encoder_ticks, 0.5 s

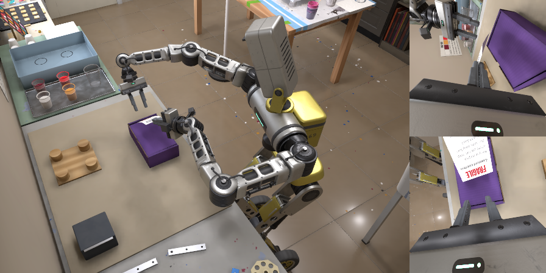R joints 107 42 -118 43 -36 99 -105, 529 -327 154, -16 55 -82, 97 25 -2, 35. L joints 90 13 -88 102 36 -44 142, 484 -171 200, 57 -73 -38, -10 40 -91, 0. Torso joints 317. Base. Camera 576 877 1196, -19 -66 -72, -96 27 0
3263,2528,701,2536,1641,3174,858,35,3070,2195,1048,3214,2461,1548,3659,0,317,0,0,2048

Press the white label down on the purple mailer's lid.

3255,2543,703,2581,1637,3139,871,35,2989,2180,1027,3192,2361,1567,3677,0,316,0,0,2048
